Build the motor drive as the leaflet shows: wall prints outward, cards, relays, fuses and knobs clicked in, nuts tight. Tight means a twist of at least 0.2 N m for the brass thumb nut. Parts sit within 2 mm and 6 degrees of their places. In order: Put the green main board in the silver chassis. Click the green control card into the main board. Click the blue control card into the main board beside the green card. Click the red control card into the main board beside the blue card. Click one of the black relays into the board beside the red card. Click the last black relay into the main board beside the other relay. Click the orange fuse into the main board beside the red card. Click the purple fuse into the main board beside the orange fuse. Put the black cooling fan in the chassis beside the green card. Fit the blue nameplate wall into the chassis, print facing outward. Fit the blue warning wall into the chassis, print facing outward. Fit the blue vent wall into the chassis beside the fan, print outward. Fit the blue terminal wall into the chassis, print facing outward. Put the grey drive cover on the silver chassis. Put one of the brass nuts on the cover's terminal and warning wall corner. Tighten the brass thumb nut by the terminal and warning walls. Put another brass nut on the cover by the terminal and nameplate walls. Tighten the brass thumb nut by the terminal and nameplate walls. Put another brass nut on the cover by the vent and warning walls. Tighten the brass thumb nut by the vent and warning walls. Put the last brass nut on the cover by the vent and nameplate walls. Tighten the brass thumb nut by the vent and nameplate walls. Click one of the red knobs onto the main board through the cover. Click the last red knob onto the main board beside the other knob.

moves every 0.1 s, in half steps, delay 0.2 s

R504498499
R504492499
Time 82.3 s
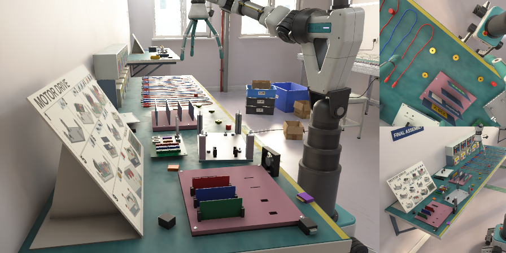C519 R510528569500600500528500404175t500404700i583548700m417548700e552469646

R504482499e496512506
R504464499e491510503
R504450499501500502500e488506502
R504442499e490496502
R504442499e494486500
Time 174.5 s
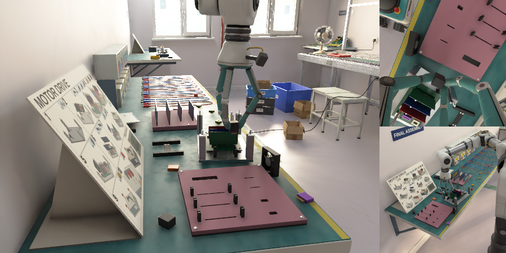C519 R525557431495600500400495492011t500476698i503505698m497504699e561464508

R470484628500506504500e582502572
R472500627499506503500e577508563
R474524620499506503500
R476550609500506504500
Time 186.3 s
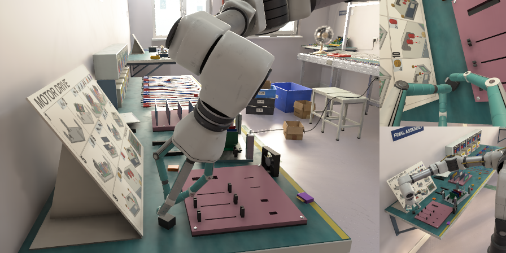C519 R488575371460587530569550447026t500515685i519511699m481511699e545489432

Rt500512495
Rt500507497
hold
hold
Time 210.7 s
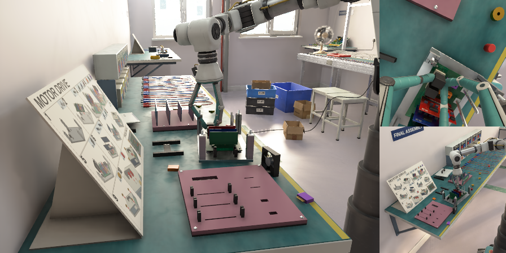C519 R519575479509600500600491501011t500477698i503505698m497505699e554491557

hold
hold
hold
hold
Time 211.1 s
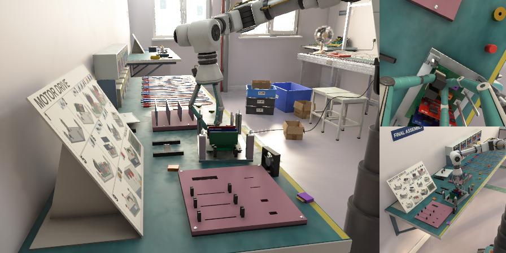C519 R519576480509600500600491501011t500478697i503507698m497506699e555491557

R503512501
R503506501
R504502499500500500500
R504498499
R503498497m542472470
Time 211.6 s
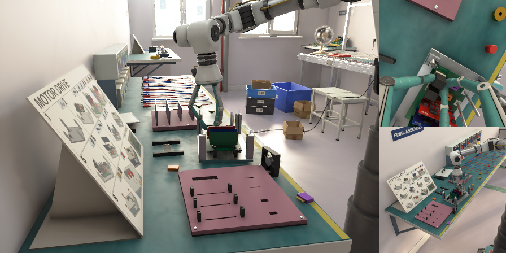C519 R519576480510600500600490501011t500478697i503506698m497506699e555491557

hold
hold
R504498499t500519494i478485488m523485488
Rt500500499i499500500m500500501
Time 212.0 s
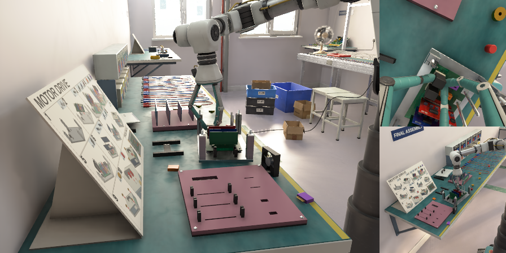C519 R519576480510600500600490501011t500478697i503506698m497506699e555491557

R504498499t500499500i501500500m499500500
Rt500499500i501501500m499501500
R504498499t500499500i501500500m499500499
Rt500499500i501501500m498501500
R504496499t500490501i511505500m489505500
Rt500487501i517507500m484507500
Rt500490502i516506501m485506500
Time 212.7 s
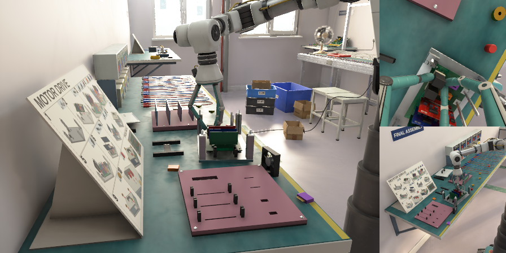C519 R519576480510600500600490501018t500474697i506508699m494508699e555491557

Rt500498501m491503500
Rt500503501
Rt500505500i501500500
Rt500505500
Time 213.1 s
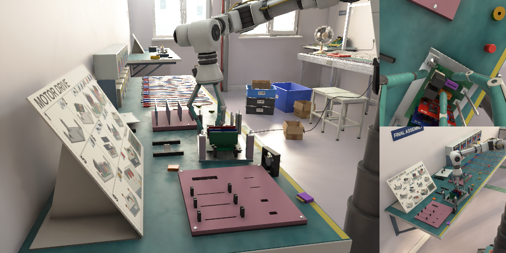C519 R519576480510600500600490501048t500462699i523514700m477514700e555491557

Rt500504500
R504490499t500504500i499498500m501499500
R504472499t500505500
R500450494503504501500t500505500i499499500e494478502
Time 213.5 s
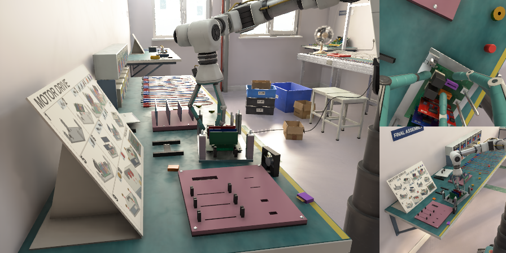C519 R519576480510600500600490501045t500468699i523514700m476514700e555491557

R494432483505512502500t500506499i492495498m508495498e483472489
R485428465510528503500t500502500i500500499m500499500
R473440444517546505500i501501500m499500500
R465456428523560504500
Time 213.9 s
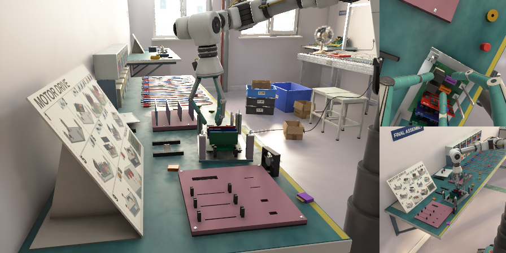C519 R519569479509600501600491499038t500474699i521512699m479513699e554488557

R459472417526568507500t500499500
R456484414526572512500
R455492412527574516500
R455498412526574518500
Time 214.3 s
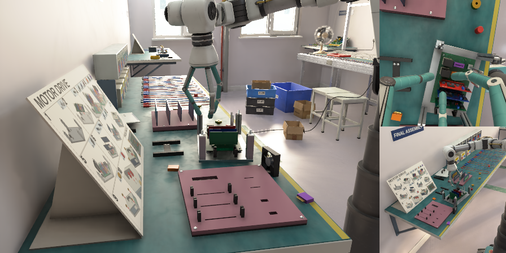C519 R513561469508599510594496467038t500474699i522513699m478513699e544486542

R455502408527576522500
R453506407526576525500e470484355
R452510405526578529500e478476348
R452516409526576531500
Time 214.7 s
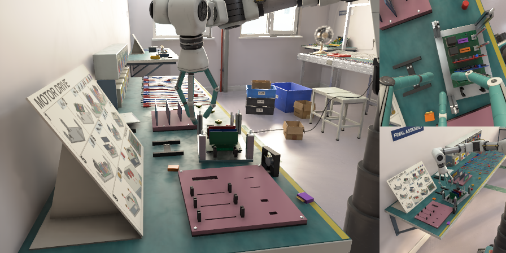C519 R504561455506597523570512430039t500474699i522513699m478513699e536487519

R454526410525574533500
R457538418523566532500
R463556428517556530500
R474564448513540523500
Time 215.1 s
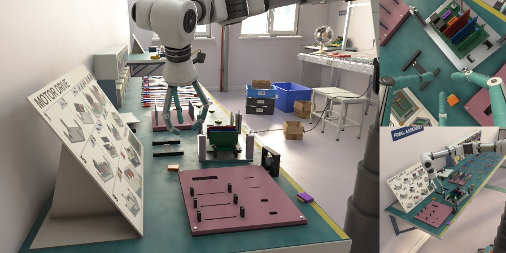C519 R495563439504593536528534410039t500474699i522513699m478513699e534484492

R488560473507524514500
R497544491
R500526500
hold
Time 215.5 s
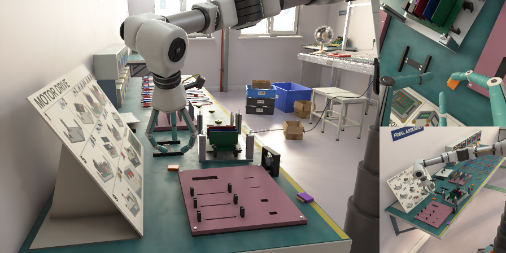C519 R490573430502590544498544410039t500474699i522513699m478513699e540487469

hold
hold
Rt500509500i501500500m499501500
Rt500517497
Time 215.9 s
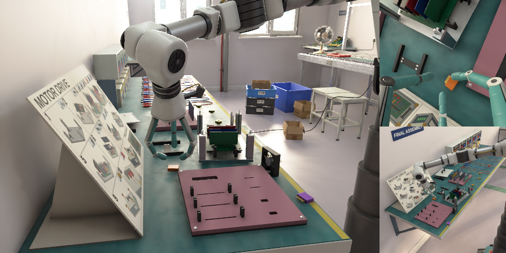C519 R489577430502590544496544410039t500474699i522513699m478513699e540489467

Rt500523492
Rt500523491
Rt500522490
Rt500519491
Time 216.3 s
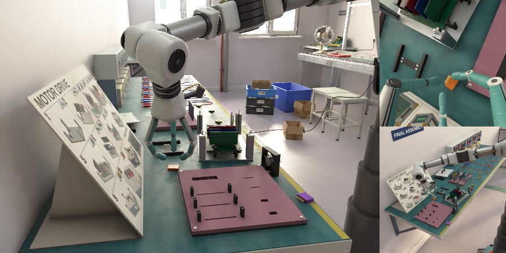C519 R489577430502590544496544410026t500494694i523513699m477514699e540489467

Rt500517492
Rt500515493
Rt500514494
Rt500512494
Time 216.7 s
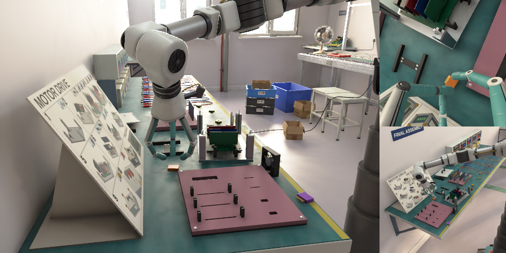C519 R489577430502590544496544410035t500519683i523513699m477514699e540489467

hold
hold
Rt500501500
hold
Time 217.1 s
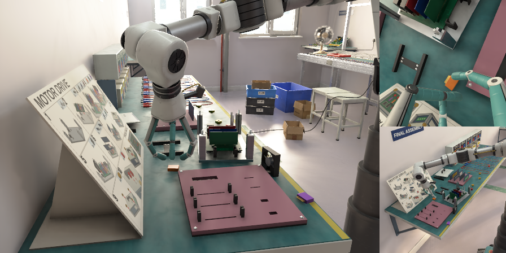C519 R489577430502590544496544410045t500533676i523513699m477514699e540489467

R502512499
R502528499500502500500
R504538499
R504536499
R504524499
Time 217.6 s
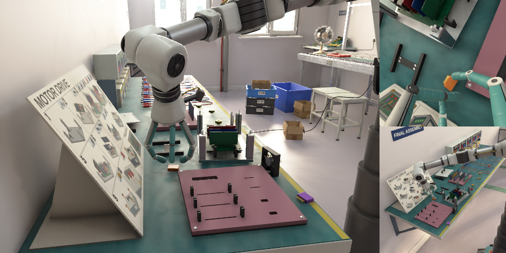C519 R489580430502590544496544410045t500534676i523513699m477514699e541490466

hold
hold
hold
hold
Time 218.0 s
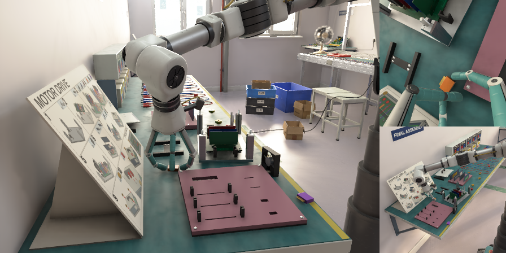C519 R489584429502590544496544410045t500534676i523513699m477514699e543492463

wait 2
R503498501
hold
Rm500500501
Rm499499501
hold
Rm498499501
Ri492495499m499500500
Rm509495499
Ri492496500
Ri492496499
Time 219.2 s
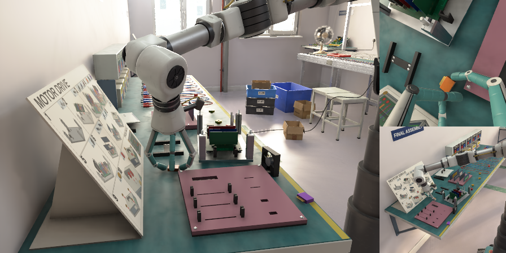C519 R489584429502590544496544410042t500534676i520511699m477512700e543492463

R504496500i490497499
Rm506499499
Ri492500499
Rm508499498
